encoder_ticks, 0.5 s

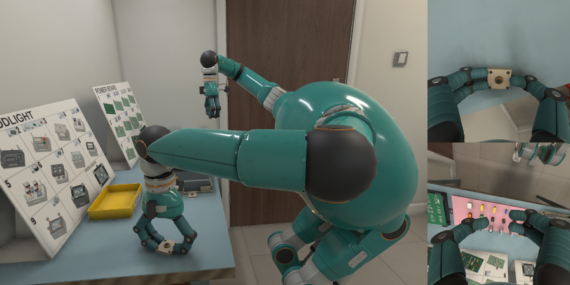R joints 150 97 -88 126 -59 98 138, 380 -261 169, 0 0 -100, -24 97 0, 30, tips 0 -24 129, 12 23 130, -12 23 130. L joints 103 87 -69 104 -83 86 -165, 517 326 1, 0 0 -100, -89 45 0, 32, tips 0 25 129, 12 -24 130, -12 -24 130. Torso joints 317. Base. Camera 437 776 365, -6 -96 -28, -100 7 -3
3759,3152,1043,3487,1379,3164,3617,30,0,-24,129,12,23,130,-12,23,130,3222,3041,1266,3233,1100,3029,173,32,0,25,129,12,-24,130,-12,-24,130,317,0,0,2048

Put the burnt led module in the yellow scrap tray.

3759,3152,1043,3486,1379,3164,3617,30,0,-24,129,12,24,130,-12,23,130,3247,3047,1286,3226,1120,3069,170,16,0,21,128,12,-19,129,-12,-19,129,317,0,0,2048
